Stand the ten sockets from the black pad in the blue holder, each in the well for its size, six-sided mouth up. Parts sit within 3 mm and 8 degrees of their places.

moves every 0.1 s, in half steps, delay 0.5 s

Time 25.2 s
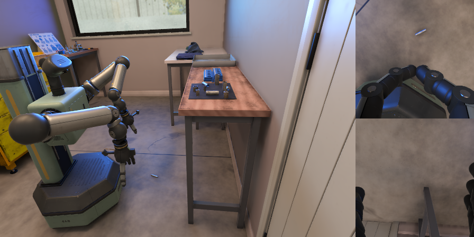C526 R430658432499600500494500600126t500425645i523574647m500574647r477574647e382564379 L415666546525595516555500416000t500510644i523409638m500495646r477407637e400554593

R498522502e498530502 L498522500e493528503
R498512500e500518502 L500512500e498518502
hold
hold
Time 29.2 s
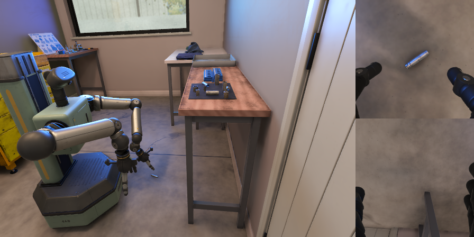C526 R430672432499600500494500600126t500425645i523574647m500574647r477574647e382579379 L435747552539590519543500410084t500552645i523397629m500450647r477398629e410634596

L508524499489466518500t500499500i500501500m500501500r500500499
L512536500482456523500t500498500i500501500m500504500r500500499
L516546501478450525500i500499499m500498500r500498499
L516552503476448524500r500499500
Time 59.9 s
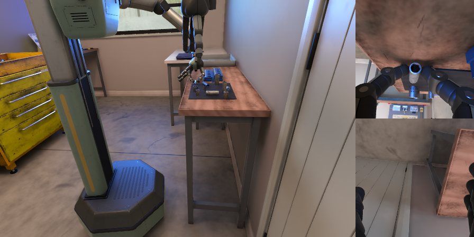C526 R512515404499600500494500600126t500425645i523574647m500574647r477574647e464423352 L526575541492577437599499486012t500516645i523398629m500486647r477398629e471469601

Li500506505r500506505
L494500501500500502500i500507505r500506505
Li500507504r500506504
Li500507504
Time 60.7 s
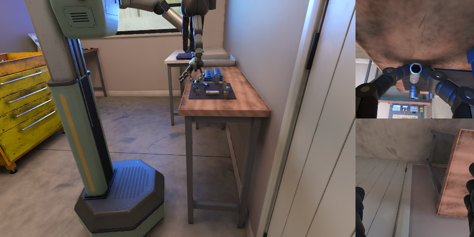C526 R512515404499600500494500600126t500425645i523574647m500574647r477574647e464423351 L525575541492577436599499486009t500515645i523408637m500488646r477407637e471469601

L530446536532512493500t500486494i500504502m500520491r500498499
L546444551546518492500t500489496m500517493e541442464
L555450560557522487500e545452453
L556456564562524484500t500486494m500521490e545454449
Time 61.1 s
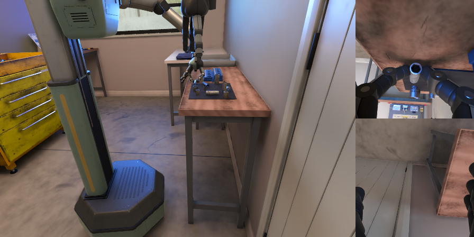C526 R512515404499600500494500600126t500425645i523574647m500574647r477574647e464423351 L525575541491577436599500486009t500515645i523416642m500488646r477415642e471469601

L558460567562524482500t500483493m500524488e544464447
L558464567558524480500t500481491m500528485e537470452
L558468567559524476500t500479490m500531483e527482462
L555472568558524471500t500478489m500534480e519498475
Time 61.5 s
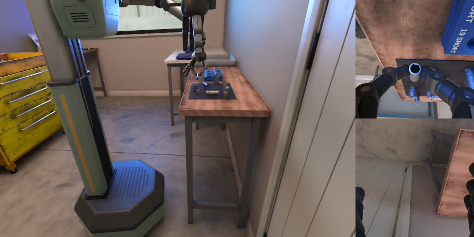C526 R512515404499600500494500600126t500425645i523574647m500574647r477574647e464423352 L531565548491589455598499478009t500514644i523421645m500488646r477411640e475458598

L553478568556524471500e513506482
L553482568554524469500m500533480e510512488
L556486566553524464500t500478488e505522497
L552494564549524464500e498540510
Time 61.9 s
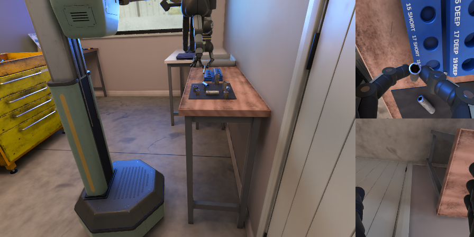C526 R512515404499600500494500600126t500425645i523574647m500574647r477574647e464423351 L544557563499600498592500461008t500514644i523422645m500488646r477412641e482450589

L545502558542520467500e496544511
L533512546533516473500e496546513
L518520527519510483500e497536506
L506518513510504490500e500524498
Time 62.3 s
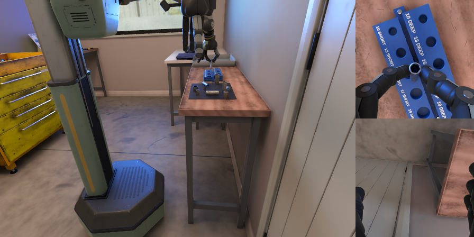C526 R512515404499600500494500600126t500425645i523574647m500574647r477574647e464423351 L557552579523591535584500446008t500514644i523422645m500488646r477412641e485450586

Lt500481491i500501500m500530483e502512498
Lt500487495m500521490
Lt500491496i500502500m500516493
L498500502i500501500
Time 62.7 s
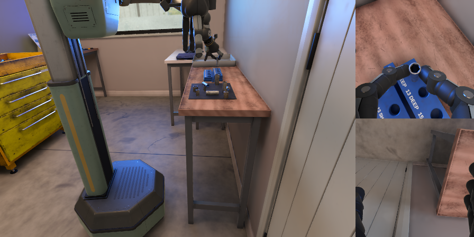C526 R512515404499600500494500600126t500425645i523574647m500574647r477574647e464423351 L567552591548569555575500434007t500514644i523422645m500488646r477412641e483458588

Lt500490496
L498500500500500502500i500499500
L496502499499500506500
L494506499499500508500
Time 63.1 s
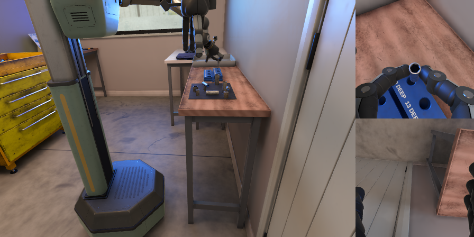C526 R512515404499600500494500600126t500425645i523574647m500574647r477574647e464423351 L569554593552564557574500433008t500514644i523423645m500488646r477412641e483460588

L496508501
L498508500500500502500
L498508500
L498508500
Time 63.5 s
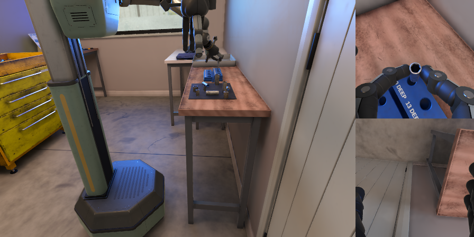C526 R512515404499600500494500600126t500425645i523574647m500574647r477574647e464423351 L569554593551564557574500433009t500515645i523424645m500488646r477412641e483460588

L498508502
L498508500
L498508500
L496508499
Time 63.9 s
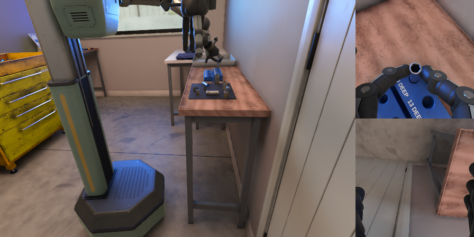C526 R512515404499600500494500600126t500425645i523574647m500574647r477574647e464423351 L568556593549567556574503433009t500515645i523423645m500488646r477412641e484461587

L496508499
L498508500
L498508502
L498508502
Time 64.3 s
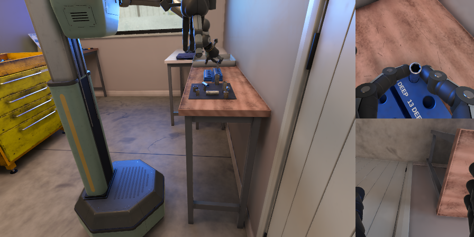C526 R512515404499600500494500600126t500425645i523574647m500574647r477574647e464423351 L568558593549567556574503433009t500515645i523423645m500488646r477412641e484462587

L498508500
L498506500
hold
Lt500488495m500517492
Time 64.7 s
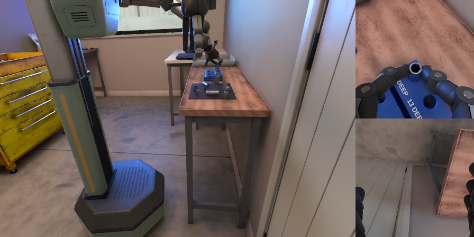C526 R512515404499600500494500600126t500425645i523574647m500574647r477574647e464423351 L568561593549567556574503433009t500515645i523423645m500488646r477412641e485464586

Lt500486494i500499500m500521490
Lt500489496i500500499m500516493
Lt500492497i500501500m500512495
Lt500498499m500504499
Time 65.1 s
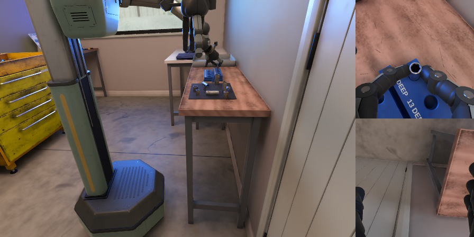C526 R512515404499600500494500600126t500425645i523574647m500574647r477574647e464423351 L568562593549567557574503433009t500515645i523423645m500488646r477412641e485465586

L498498500t500501500m500499500r500499500
Li500499500
Lt500501500
Lt500501500m500500499
L498492502t500504500m500497500r500501501
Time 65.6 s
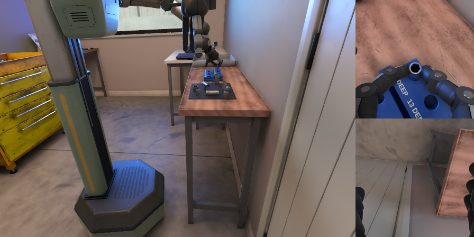C526 R512515404499600500494500600126t500425645i523574647m500574647r477574647e464423351 L568563593549567556574503433009t500515645i523423645m500488646r477412641e485465586

L498478500t500508500i500491496m500492500r500495497
L497466495t500511500i500486492m500489500r500490493
L491460482498502502500t500508500i500483489r500490492
L484462463495504503500i500485489m500495500r500492493
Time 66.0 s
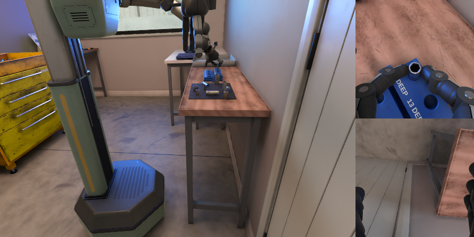C526 R512515404499600500494500600126t500425645i523574647m500574647r477574647e464423351 L568563593549567556574503433013t500516645i523422645m500486647r477412641e485465586

L475472435493504507500i500489492r500493494
L468482413490506508500r500492493
L464492402490506508500i500496497r500493494
L462496404490506508500r500496496
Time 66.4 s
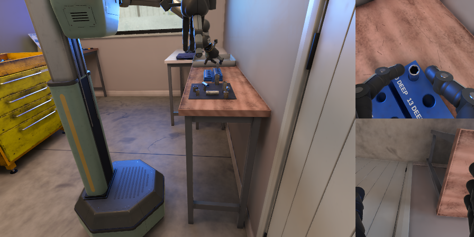C526 R512515404499600500494500600126t500425645i523574647m500574647r477574647e464423351 L568558592549567556574503433028t500524645i523413640m500478646r477406637e484463587

L464498404490506510500
L464500402490508510500e525494460
L464502404490508510500e529482452
L462504404490506510500e530482446
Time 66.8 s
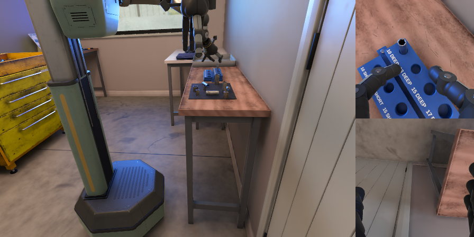C526 R512515404499600500494500600126t500425645i523574647m500574647r477574647e464423351 L562553577548572550571502429034t500527645i523399631m500475646r477400632e485459587

L463504406490506510500e531480440
L462508402490508510500e527482440
L464508402490508510500e525490439
L464510404490506510500e521486437
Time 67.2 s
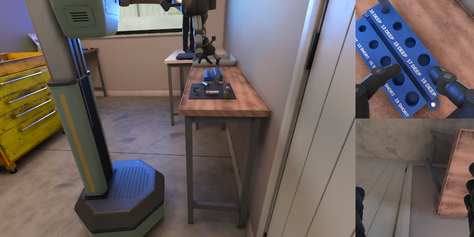C526 R512515404499600500494500600126t500425645i523574647m500574647r477574647e464423351 L554553556545579542567502425034t500527645i523398629m500475646r477398629e489458580

L464512404490508510500e519490436
L463514406492508511500
L463518408492508511500
L465520411490506510500
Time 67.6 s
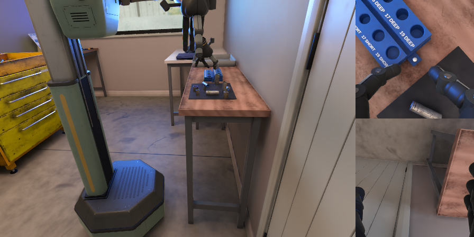C526 R512515404499600500494500600126t500425645i523574647m500574647r477574647e464423351 L547555535541585534562501422034t500527645i523398629m500475646r477398629e494454569

L471522422492506509500
L474524439495506507500
L483522458495504505500
L489518480
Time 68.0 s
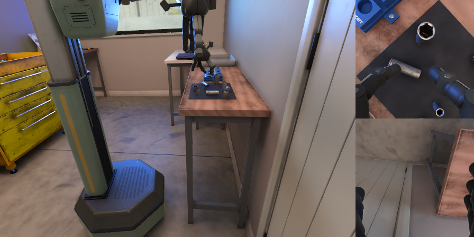C526 R512515404499600500494500600126t500425645i523574647m500574647r477574647e464423351 L539558514535590526558501418034t500527645i523398629m500475646r477398629e499453555

L495510493
hold
hold
L498500502
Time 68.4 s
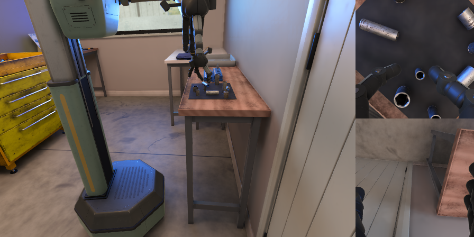C526 R512515404499600500494500600126t500425645i523574647m500574647r477574647e464423352 L533564498531593521554501416034t500527645i523398629m500475646r477398629e501458544

hold
hold
L497498504
hold
hold
